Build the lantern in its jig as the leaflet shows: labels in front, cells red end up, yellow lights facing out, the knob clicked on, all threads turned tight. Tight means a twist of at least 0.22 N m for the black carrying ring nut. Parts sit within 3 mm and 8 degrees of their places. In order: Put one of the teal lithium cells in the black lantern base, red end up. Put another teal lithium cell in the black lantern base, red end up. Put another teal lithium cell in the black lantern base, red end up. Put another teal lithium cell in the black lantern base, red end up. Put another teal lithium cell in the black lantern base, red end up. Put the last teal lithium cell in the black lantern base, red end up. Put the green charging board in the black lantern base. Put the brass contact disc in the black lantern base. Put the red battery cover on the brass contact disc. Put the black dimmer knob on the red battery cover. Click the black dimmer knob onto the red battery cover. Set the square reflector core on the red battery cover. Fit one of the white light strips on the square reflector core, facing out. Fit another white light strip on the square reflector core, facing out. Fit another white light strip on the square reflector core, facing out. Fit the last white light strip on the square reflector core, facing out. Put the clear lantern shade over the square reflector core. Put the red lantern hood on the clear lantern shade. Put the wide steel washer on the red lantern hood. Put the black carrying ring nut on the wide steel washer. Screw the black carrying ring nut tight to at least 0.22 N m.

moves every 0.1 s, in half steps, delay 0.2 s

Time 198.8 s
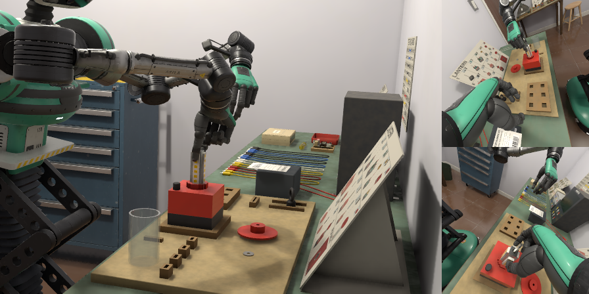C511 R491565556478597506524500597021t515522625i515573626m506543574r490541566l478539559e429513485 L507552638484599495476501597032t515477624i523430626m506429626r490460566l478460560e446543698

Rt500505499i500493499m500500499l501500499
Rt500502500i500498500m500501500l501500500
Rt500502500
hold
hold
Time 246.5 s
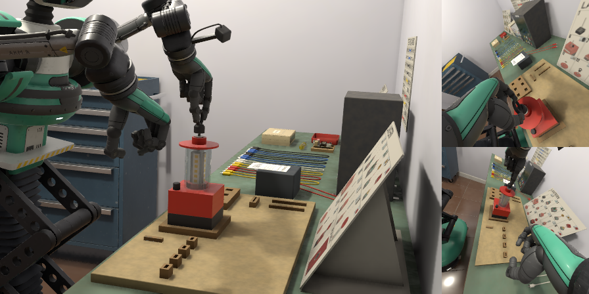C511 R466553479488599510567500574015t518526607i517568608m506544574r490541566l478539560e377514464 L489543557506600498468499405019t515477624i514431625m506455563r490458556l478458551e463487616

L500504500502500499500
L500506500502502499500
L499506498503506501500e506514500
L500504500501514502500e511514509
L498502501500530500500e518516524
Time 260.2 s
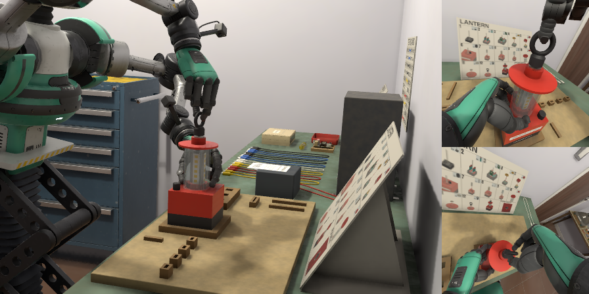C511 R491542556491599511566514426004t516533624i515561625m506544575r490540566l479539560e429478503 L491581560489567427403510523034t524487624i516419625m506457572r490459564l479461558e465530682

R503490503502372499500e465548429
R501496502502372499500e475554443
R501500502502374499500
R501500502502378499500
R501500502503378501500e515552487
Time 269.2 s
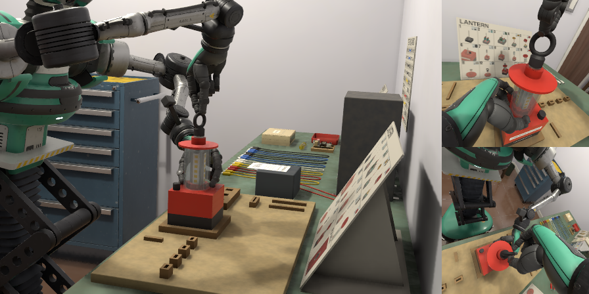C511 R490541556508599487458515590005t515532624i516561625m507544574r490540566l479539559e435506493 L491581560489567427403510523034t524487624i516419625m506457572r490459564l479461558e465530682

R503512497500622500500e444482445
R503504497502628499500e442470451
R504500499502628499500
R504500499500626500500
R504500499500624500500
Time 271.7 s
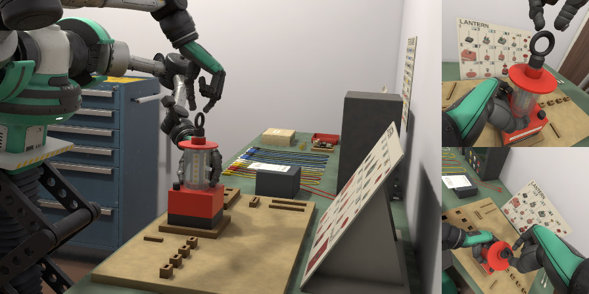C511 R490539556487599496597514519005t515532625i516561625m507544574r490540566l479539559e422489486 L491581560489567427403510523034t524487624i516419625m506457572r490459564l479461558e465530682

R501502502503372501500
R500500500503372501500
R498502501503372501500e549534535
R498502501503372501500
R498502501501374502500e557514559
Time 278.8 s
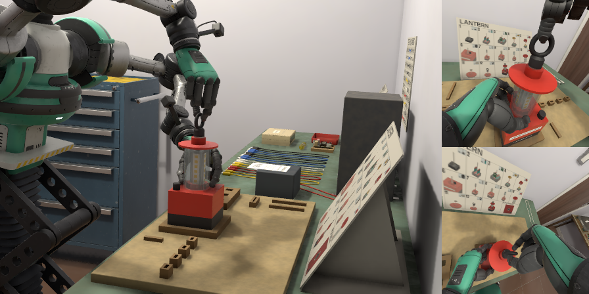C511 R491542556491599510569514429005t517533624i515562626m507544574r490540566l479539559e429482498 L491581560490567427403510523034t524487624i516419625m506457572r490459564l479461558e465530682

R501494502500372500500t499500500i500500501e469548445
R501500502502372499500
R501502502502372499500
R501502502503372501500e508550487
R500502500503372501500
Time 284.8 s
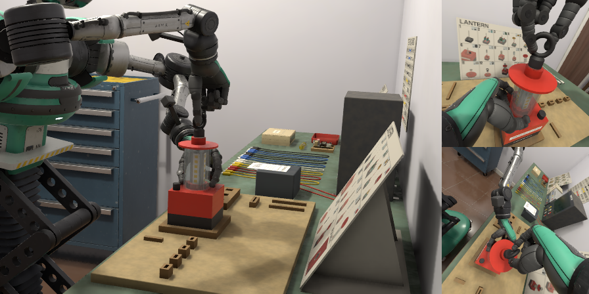C511 R490546556496599485536515592007t512531625i516561625m507544574r490540566l479539559e426504483 L491582560490567427403510523034t524487624i516419625m506457572r490459564l479461558e465530682

R504500499500576500500t506502499
R504502499499568498500
R504500499499564498500t507503500e502472512
R503500497500560500500t508503500
R501500497500556500500t509504500
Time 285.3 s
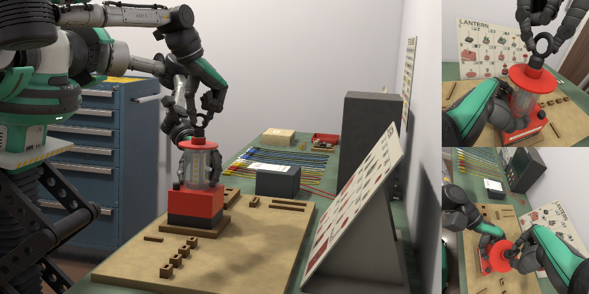C511 R491546556488599493588514546007t511531624i516562626m507544574r490540566l479539559e422498482 L491582560489567427403510523034t524487624i516419625m506457572r490459564l479461558e465530682

R501500497500554500500
R501500497498550501500t510504499
R501502497498548501500t511505499e514478523
R502502499500546500500
R501502497500544500500t512505499
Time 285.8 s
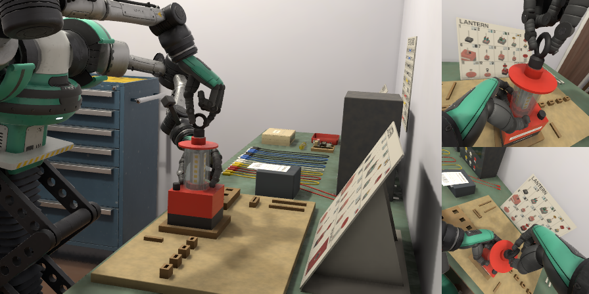C511 R491546556487599500599513501007t512531624i516562626m507544574r490540566l479539559e423493485 L491582560489567427403510523034t524487624i516419625m506457572r490459564l479461558e465530682

R501500497500542500500i498499499
R501502497498540501500t513505499
R501502497498540501500t514506499
R501500497501540502500e514486523
R501500497501540502500t515506499
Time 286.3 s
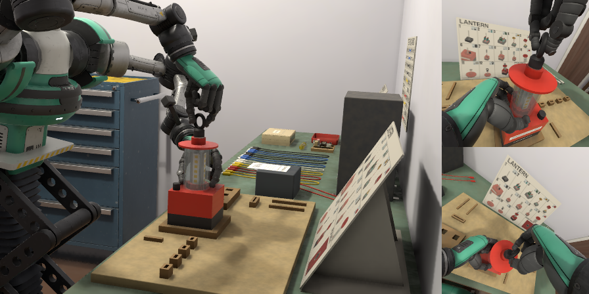C511 R491546556488599505593513466007t512531624i516562625m507544574r490540566l479539559e427489490 L491582560489567427403510523034t524487624i516419625m506457572r490459564l479461558e465530682

R499500498500538500500
R499502498498538501500t516507498
R499502498498540501500i498498500
R499500498500540500500t517507498
R499500498500540500500t517508498
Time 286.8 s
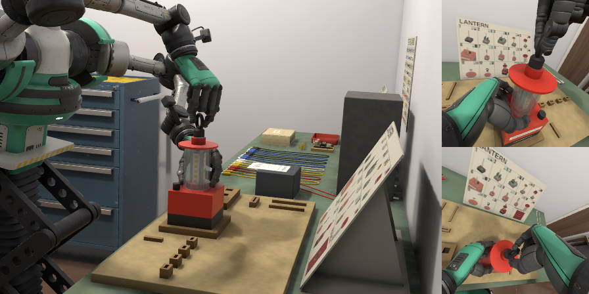C511 R491546556490599509578513438007t512531624i516562625m507544574r490540566l479539559e430487495 L491582560489567427403510523034t524487624i516419625m506457572r490459564l479461558e465530682

R499502498501540502500t518508498e512490525
R499502498499540503500
R499500498499540503500t519508497
R499500498500540500500t519509497i498497499
R499500498500540500500t520509497
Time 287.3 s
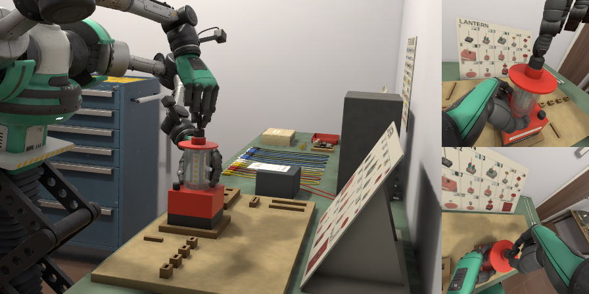C511 R491546556494599512554514417007t512531625i515562626m507544574r490540566l479539559e433485500 L491582560489567427403510523034t524487624i516419625m506457572r490459564l479461558e465530682

R497500499501542502500
R500500500501542502500t521510497e509488529
R500500500501540502500e504476532
R499500498500540500500t522511496e501470535
R501500497500540500500t523512496e502476533
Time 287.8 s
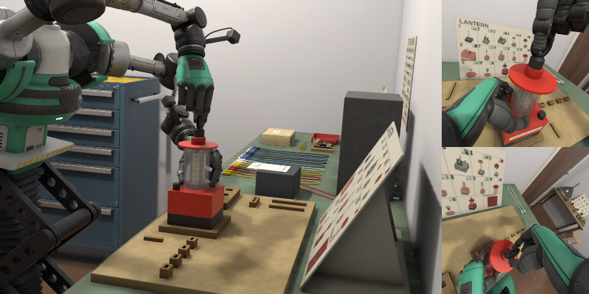C511 R491546556498599514525514404007t512531624i516562626m507544574r490540566l479539559e436485505 L492582560489567427403510524034t524487624i516419625m506457572r490459564l479461558e465530682

R501500497501536502500t524512496
R503500497501528502500
R503500497501518502500t525513495
Rt526514495
hold
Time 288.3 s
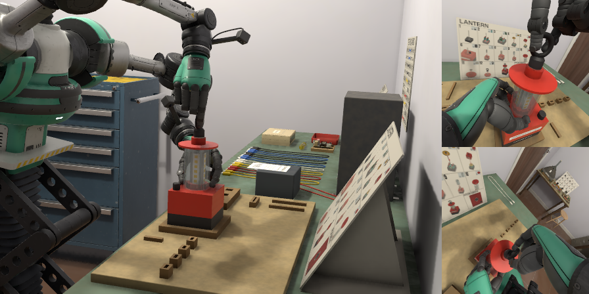C511 R491546555502599514498514401008t511530624i516561626m507544574r490540566l479539559e436480511 L491582560489567427403510523034t524487624i516419625m506457572r490459564l479461558e465529682

R502500499t527515494
hold
Rt527516494
Rt527516494i497497499
R503500497501504502500
R503500497501498502500t527517494
R503500497501492502500
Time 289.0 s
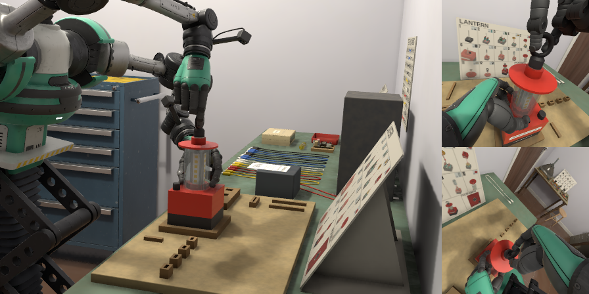C511 R491546556502599514496514401007t511531624i516562626m507544574r490540566l479539559e436480512 L491582560489567427403510524034t524487624i516419625m506457572r490459564l479461558e465529682

R503500497500486500500t527518493
R501500497500478500500e492492494
R501500497500472500500i498496499
R501500497501466502500t524518493
R504500499501462502500
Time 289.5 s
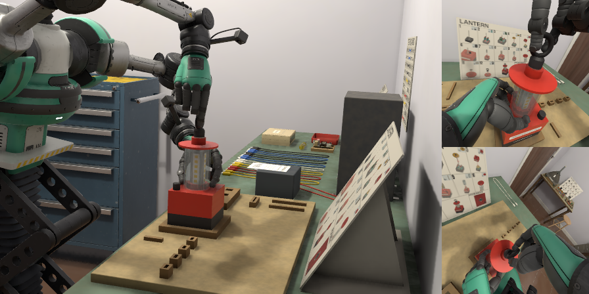C511 R491546556500599514509514401006t513531624i515562626m507544574r490540566l479539559e435480510 L491582560489567427403510523034t524486624i516418625m506457572r490459564l479461558e465529682

R504502499501460502500i498496498
R506500498500460500500t518517493
R506500498500462500500t516516493
R506498498500464500500t514515493e486496482
R506494500500466500500t513513494 Lm500500501r500500501l500500501
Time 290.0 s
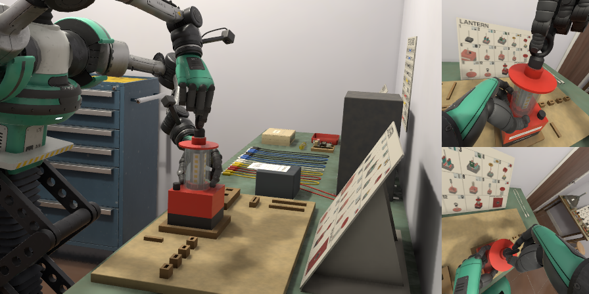C511 R490546556495599513542514410004t521534624i515562625m507544574r490540566l479539559e432480505 L491581560489567427403510523034t524486624i516418625m506457572r490459564l479461558e465529682

R508490499502466499500t511511495i498496499
R509488501502472499500t509510495
Rt507508496
Rt504508497i498496499
Rt501507497
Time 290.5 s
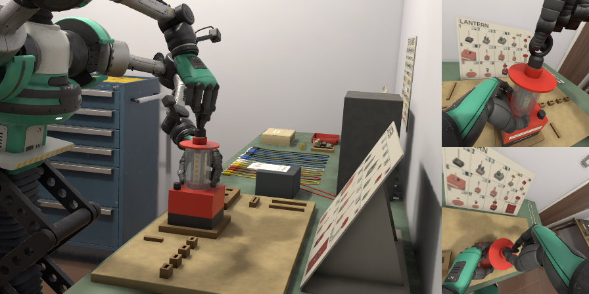C511 R490545555491599510566514426001t527537623i515561625m507544574r490540566l479539559e429480500 L492581560489567427403510523034t525486624i515418625m506457573r490459565l478461559e465529682

Rt499506498i497499499
R505500496t498506498
Rt497506499i498502501
Rt496506499i499503501
R503496497500496500500t493500499i499507501 L500512500
R503488497500482500500t491493499i500512500 L501508497
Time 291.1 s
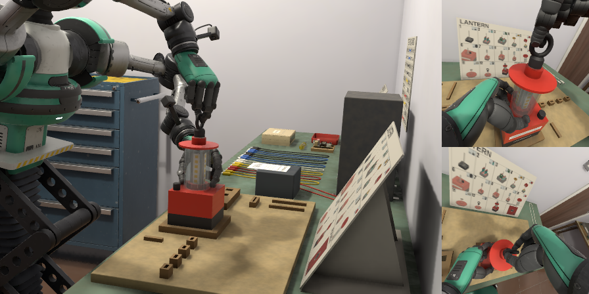C511 R490544556491599510568513428002t525534624i516559625m507544574r490540566l479539559e429480500 L491582560490567427403510523034t524486624i516418625m506457573r490459565l478461559e465530682

R504478499500470500500t491485499i500516500 L503504497
R502472499500460500500t495481501i500514500 L501498497
R499468496500458500500t499487501 L501492502
R490464482500460500500t501493501e466498465 L504482511
R480464464502460499500 L507474529
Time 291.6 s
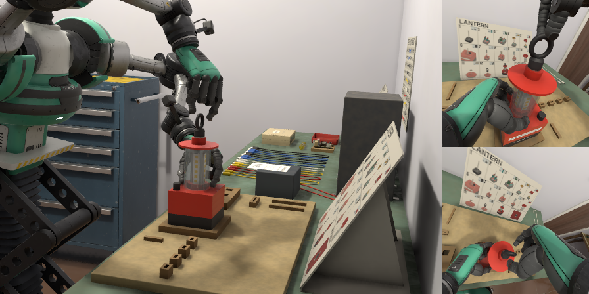C511 R491541556490599508579513441024t514521623i515576626m507544574r490540566l479539559e427480497 L492581559489568427403510523035t522488624i515419625m506457573r490459565l478461559e466529682

R466468442505456496500 L513470553t498501500i500499500m500500501r500500501l500500501
R456476422506450494500 L518472574t499504500i500495500e460462564
R448484412508450491500 L519470584502502499500
R447494408510452491500 L516468587504504501500
R447500408510454491500 L509466594509508501500
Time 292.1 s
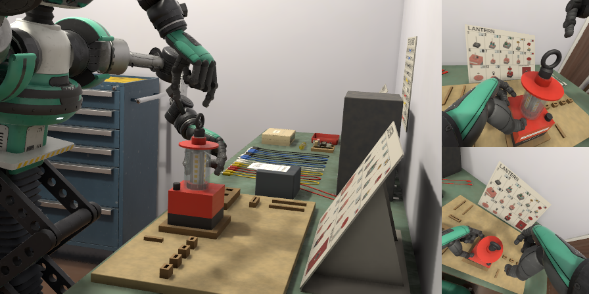C511 R485533545490599506596512475033t515514624i515579626m507544574r490540566l479539559e412484481 L494575569490568428403510523036t515489624i515418625m506457574r490459566l478461560e461523690

R450500411510456491500 L506462597513510500500
R455498418508458491500 L503460594515512501500
R459498425506460494500 L501462588517512501500e423490548
R465500438504468494500 L500462590517512501500e421530549
R474500452505476496500 L497466594518514503500e421544542
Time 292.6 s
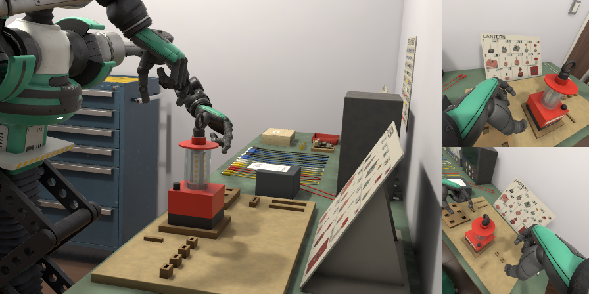C511 R473532522495599510599503514033t515514624i515579626m507544574r490540566l479539559e384504465 L496567593485574435405507530041t515491624i515415625m506457574r490459566l478461560e445510705

R485498473503486497500 L497466581515514501500
R494498489 L497474562513512502500
L498486534
hold
L501500502
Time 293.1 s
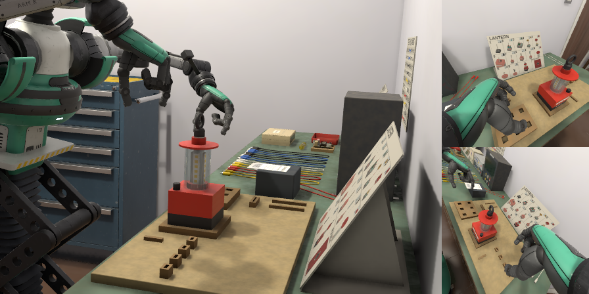C511 R467532512497599513595499532033t515514624i515580626m507544574r490540566l479539559e373511464 L494559613479582446408502540041t515491624i515415625m506457574r490459566l478461560e428517714

hold
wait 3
R498500501
hold
hold
hold
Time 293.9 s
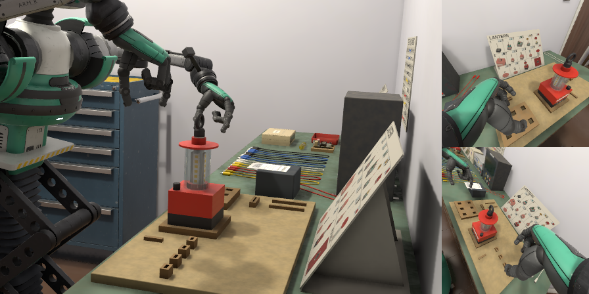C511 R467532512497599513595499532033t515514624i515580626m507544574r490540566l479539559e373511464 L494559615477582448409501541041t515491624i515415625m506457574r490459566l478461560e427518714

hold
hold
hold
hold
hold
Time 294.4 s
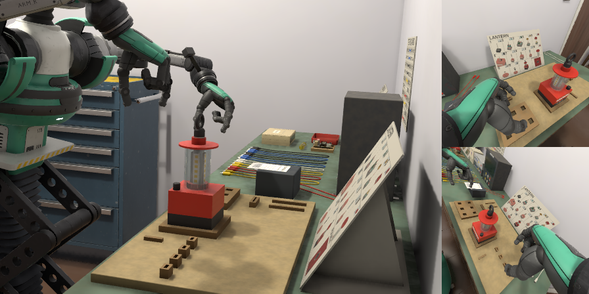C511 R467532512497599513595499532033t515514624i515580626m507544574r490540566l479539559e373511464 L494559615477582448409501541041t515491624i515415625m506457574r490459566l478461560e427518714

hold
hold
hold
hold
hold
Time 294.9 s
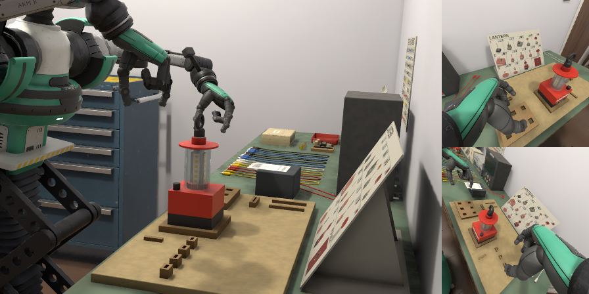C511 R467532512497599513595499532033t515514624i515580626m507544574r490540566l479539559e373511464 L494559615477582448409501541041t515491624i515415625m506457574r490459566l478461560e427518714

done
